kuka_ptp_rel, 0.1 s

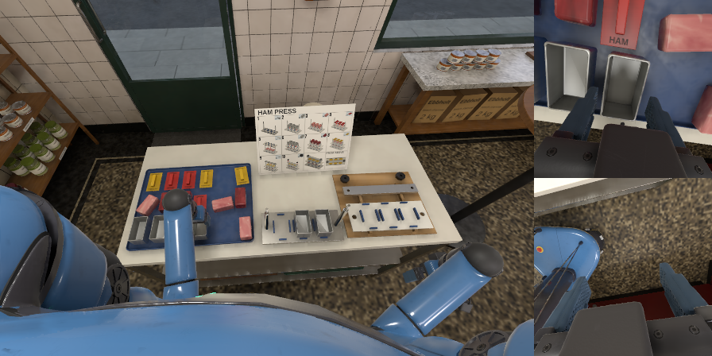R joints 44 -3 113 0 -110 -58, 317 -444 982, 0 0 -100, 23 -97 0, 94. L joints 22 -11 113 1 -96 -7, 365 328 941, 10 3 -99, 26 -97 0, 65. Torso joints 831. Base. Camera 99 13 1744, 54 10 -84, 19 -98 0

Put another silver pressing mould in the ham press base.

L: PTP_REL {A1 -0.05, A2 0.16, A3 -0.95, A4 0.00, A5 0.79, A6 0.04}
